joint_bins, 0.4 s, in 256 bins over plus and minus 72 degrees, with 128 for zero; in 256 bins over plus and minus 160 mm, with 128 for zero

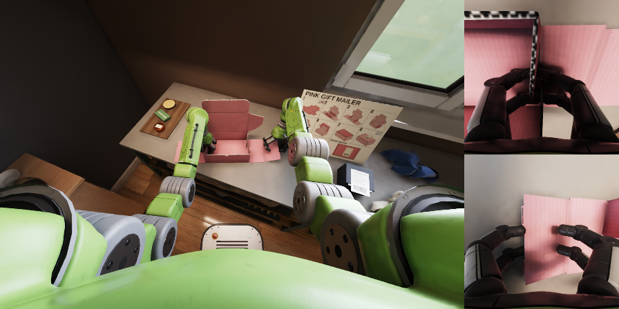R joints 8 36 29 16 141 130 31, 547 -228 12, -36 19 -91, -4 98 22, 45, tips 19 -30 129, 18 31 131, -18 32 131, -18 -31 131. L joints -6 9 34 59 45 -126 -40, 553 143 14, 1 -1 -100, 2 100 -1, 0, tips 19 -3 136, 18 -17 142, -18 -8 123, -18 9 123. Torso joints 717. Base. Head 0 60. Camera 99 -2 746, 50 0 -87, 0 -100 0

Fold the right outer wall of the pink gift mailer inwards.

128 109 143 141 124 132 105 81 127 128 129 128 128 128 128 127 127 128 128 128 128 129 125 130 128 127 128 0 128 128 128 128 128 128 128 128 128 128 128 128 128 128 128 128 128 128
